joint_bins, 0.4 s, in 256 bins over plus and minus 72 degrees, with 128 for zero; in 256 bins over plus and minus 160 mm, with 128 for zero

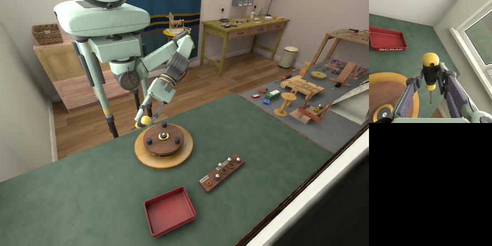R joints -88 111 72 126 29 43 -5, 637 -77 229, 31 -77 -55, -50 -63 60, 32. Torso joints 599. Base. Camera 1083 -218 619, -61 43 -67, 56 83 2

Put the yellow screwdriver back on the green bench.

157 130 138 117 141 141 77 0 128 128 128 128
